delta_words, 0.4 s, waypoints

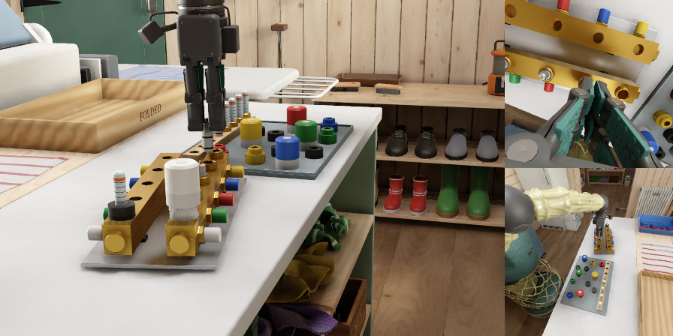R -70 223 1006, 1 100 0, 12 0 99, 2. Camera 350, -1 28 96, 100 2 0

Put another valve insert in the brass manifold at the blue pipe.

R down 6 near 5 ccw 1 close 2
